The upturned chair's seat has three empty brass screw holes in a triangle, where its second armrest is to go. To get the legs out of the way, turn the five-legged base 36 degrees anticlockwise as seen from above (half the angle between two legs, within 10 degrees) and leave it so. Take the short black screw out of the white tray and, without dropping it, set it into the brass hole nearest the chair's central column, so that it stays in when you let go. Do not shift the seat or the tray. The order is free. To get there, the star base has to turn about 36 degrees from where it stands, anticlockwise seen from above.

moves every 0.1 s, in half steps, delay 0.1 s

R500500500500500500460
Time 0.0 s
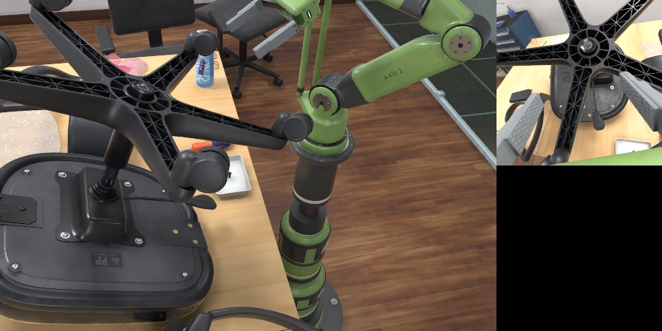C545 R500610448421545458453501588104

R499506502506496502460
R496516505516490503460
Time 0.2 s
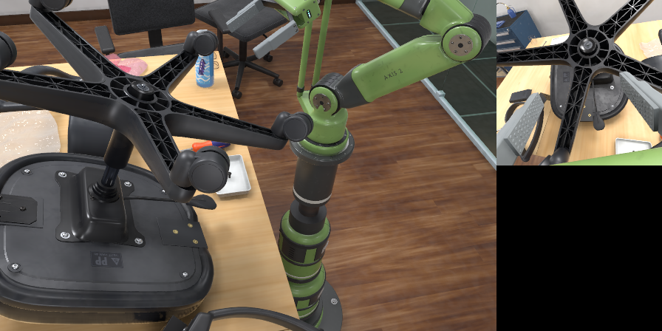C545 R500610448422545457452500588097

R493534510535480509460
R488552517555468513460
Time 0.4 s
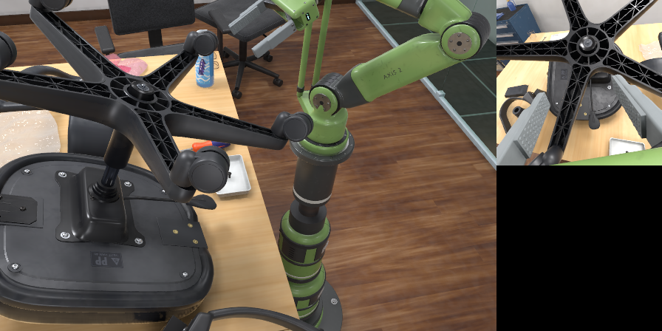C545 R499612449423547457449493586077

R483568522570454518460
R481574521577446521471
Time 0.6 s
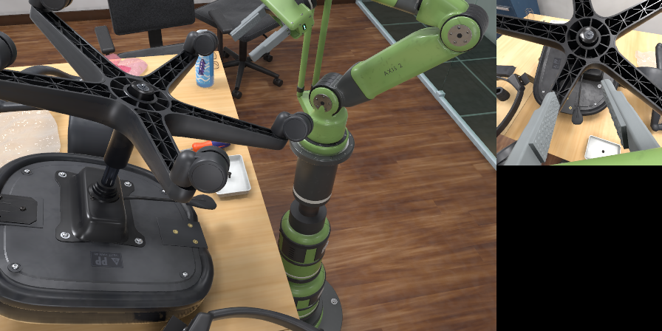C545 R498618451425552458439472574048

R483576522580440519500
R483574522580436519500
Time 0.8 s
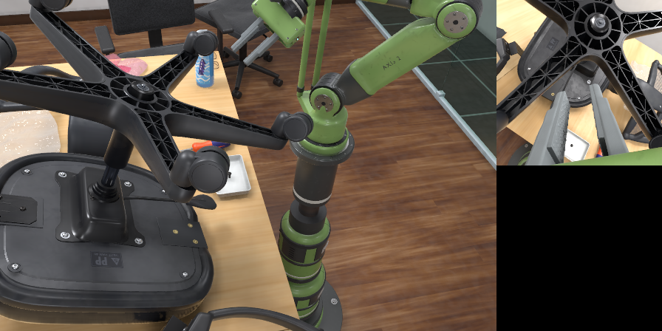C545 R496626453430558459429449549026

R483574522578432519500
R483574522574430517500
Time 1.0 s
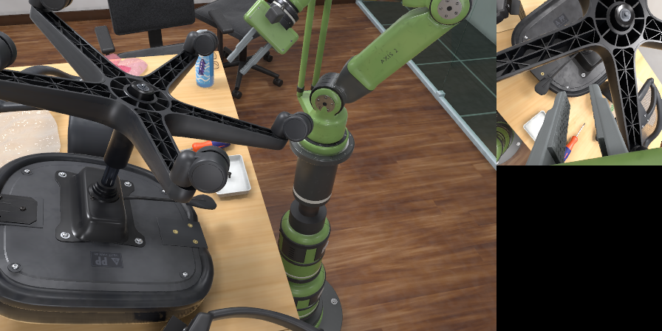C545 R494636456437567461426433505026

R483572522570428516500
R484572522569424514500
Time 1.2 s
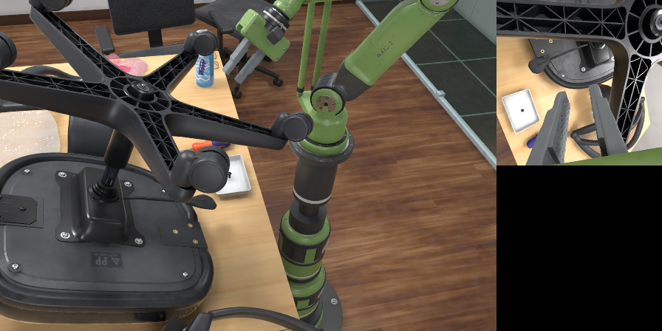C545 R492642458441572463431432477026

R486570523567422513500
R486570523565422512500
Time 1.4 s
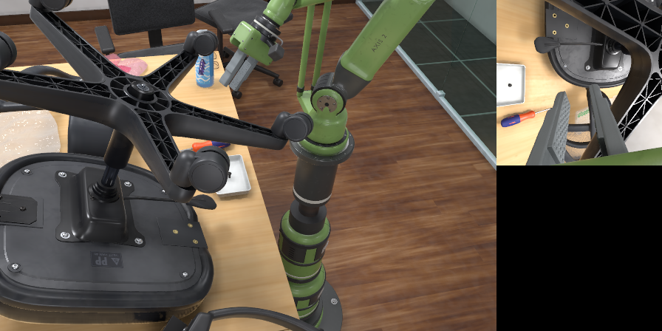C545 R490651461449580467450442436026

R488572524562420509500
R490572526558416508500
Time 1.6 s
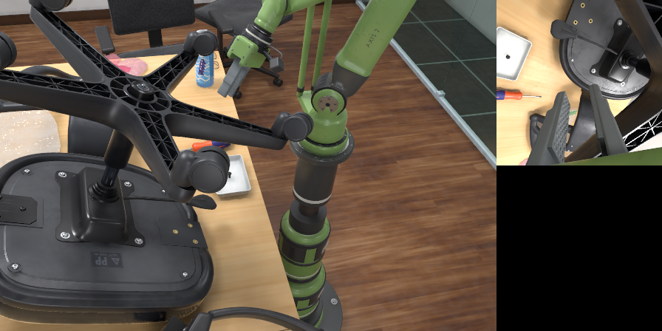C545 R489659463455585472474457413026

R491572527555412505500
R491572527553412504500
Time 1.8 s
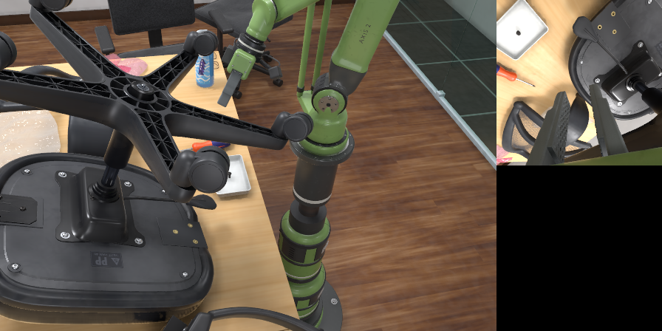C545 R488666466462589476504476403026

R493572527552408502500
R496572526548406501500
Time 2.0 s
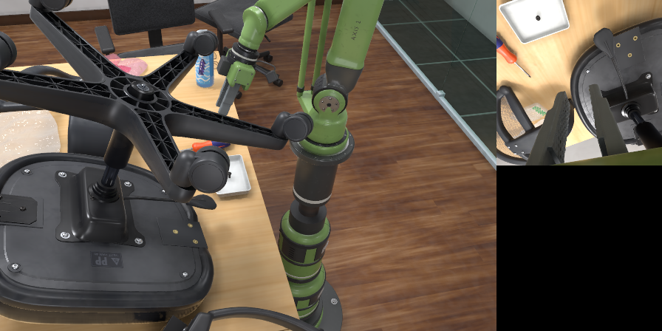C545 R487674469468593482537494407026

R498572527543406497500
R500574525539404496500
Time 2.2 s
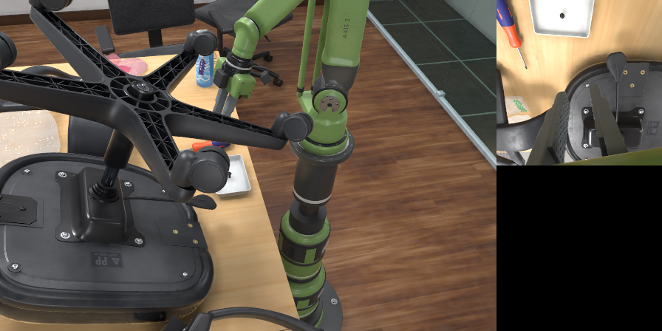C545 R487682471474596487566507425026

R502576526535402494500
R505578525533400494500
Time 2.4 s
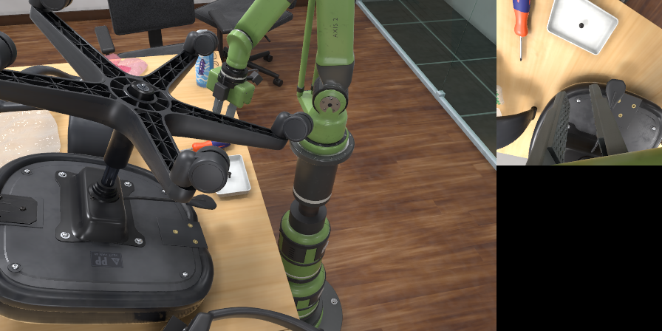C545 R487690474480598491588514454026

R507580523530398491500
R510584520525396489500
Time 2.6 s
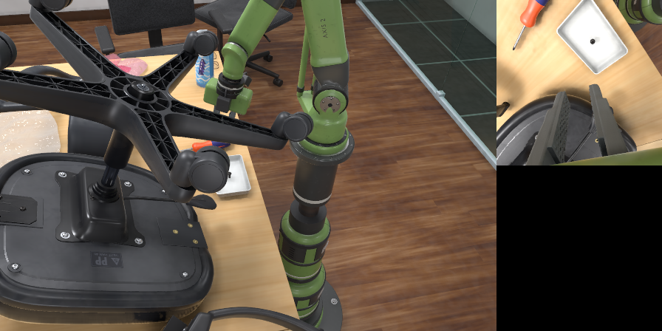C545 R487696476484599495597515482026

R513588517519396487500
R518596516514396488500
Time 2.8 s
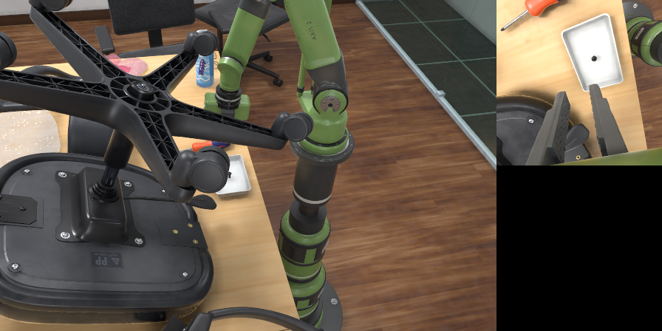C545 R488706478490600498597510520026

R520596511508406488500
R521590507503424490500
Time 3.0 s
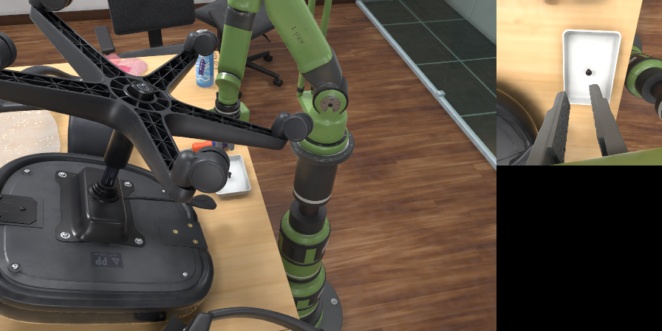C545 R491718479497600500579502561026

R516574503500450494500
R508548501499476497500
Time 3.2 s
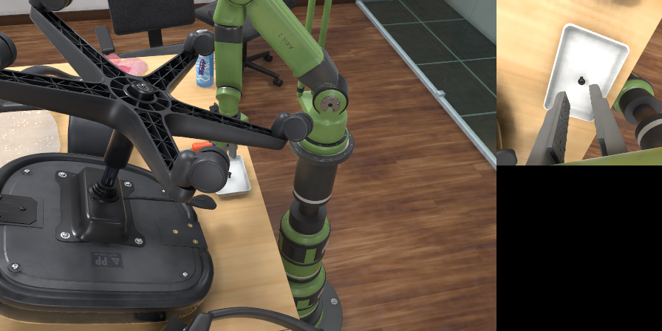C545 R493727480500600500565501576026

R503524499
R500510500500498500500
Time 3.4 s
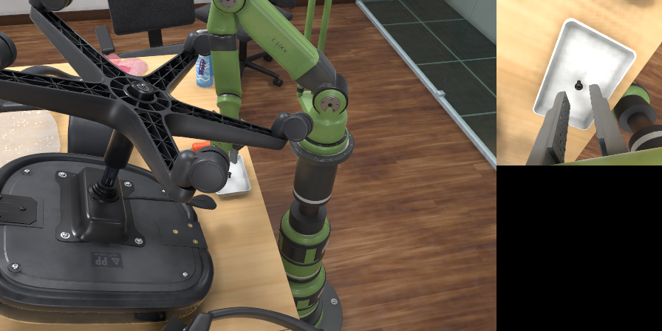C545 R493730480500600499562501579026

R500502500
hold
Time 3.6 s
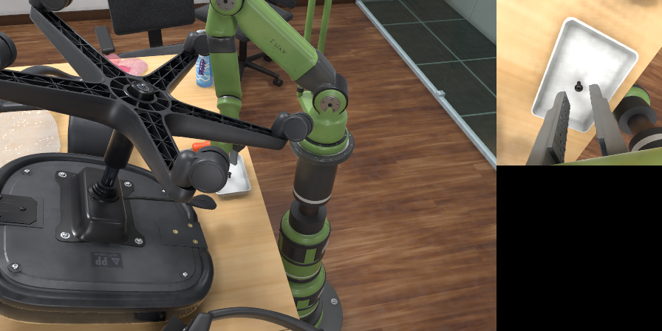C545 R493730480500600499562501579026

hold
R500502500
R501506498
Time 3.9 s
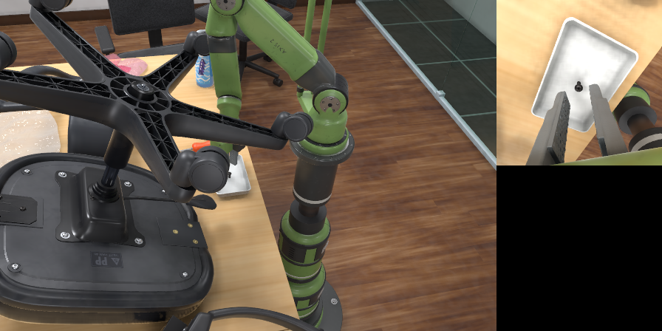C545 R493730480500600499562501579026

R501516498
R501526496
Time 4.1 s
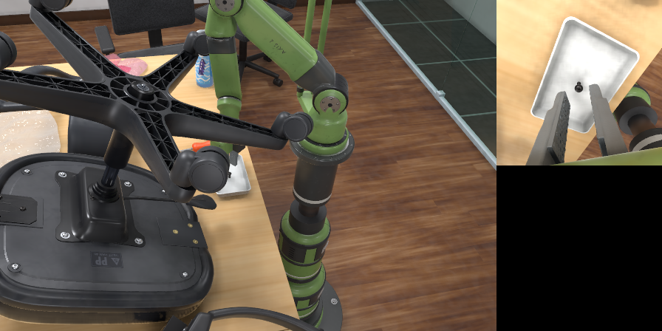C545 R493732479500600499562501579026

R501530496
R501528498
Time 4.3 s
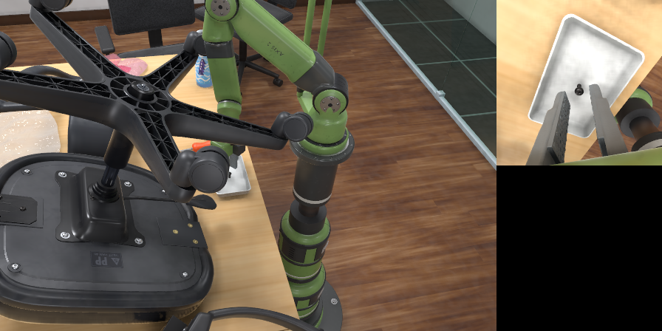C545 R493735479500600499562500579026

R500522500
R500514500
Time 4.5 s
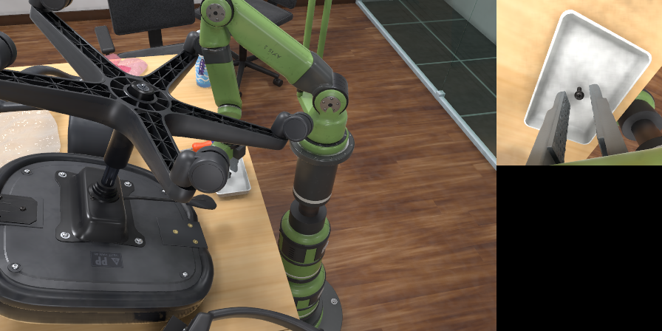C545 R493738479500600499562500579026

R500508500
hold
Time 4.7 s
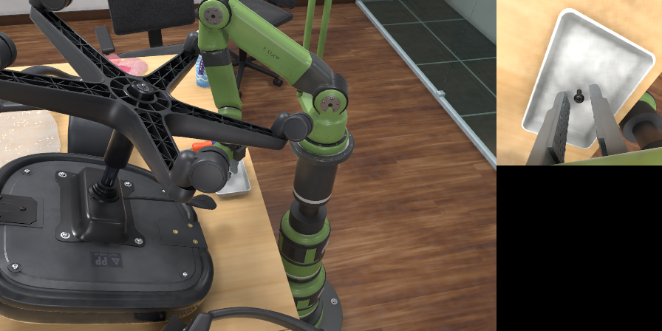C545 R493738479500600499562501579026

hold
R500500500500500500474
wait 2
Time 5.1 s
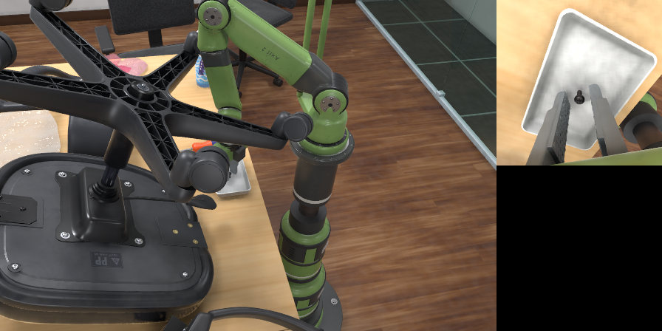C545 R493739479500600499562501579026

hold
hold
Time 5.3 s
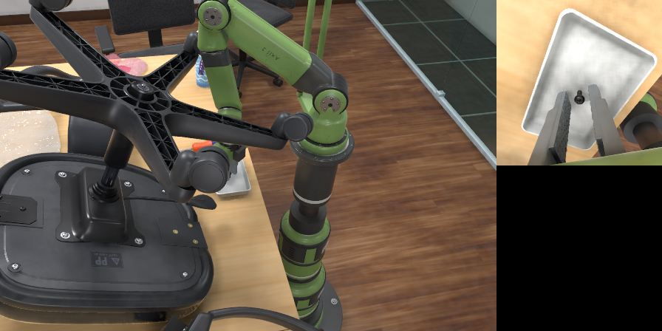C545 R493739479500600499562501579013

hold
hold
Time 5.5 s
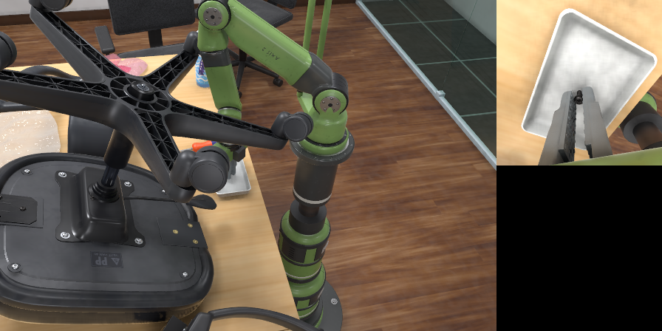C545 R493739479500600499562501579011

hold
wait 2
R498486499
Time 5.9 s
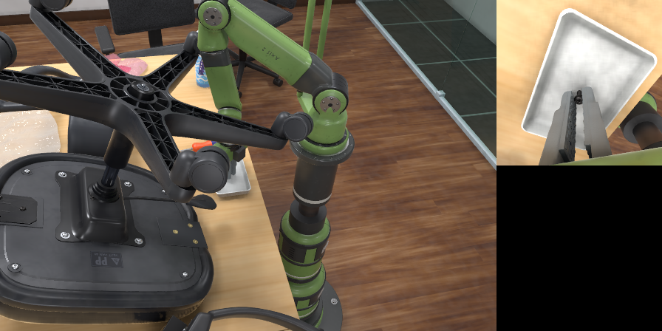C545 R493739479500600499562501579010

R496470499
R487446496501500504500
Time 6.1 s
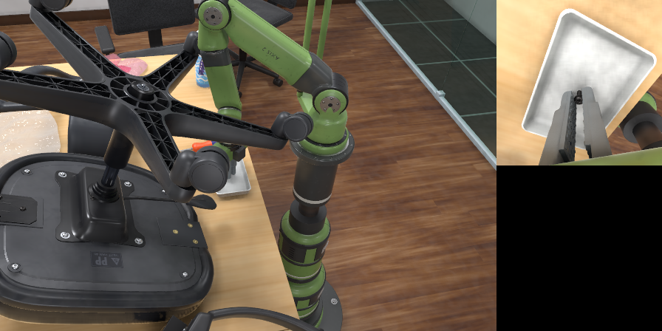C545 R493737479500600499562501579010

R477426493501498509500
R471410486502496513500
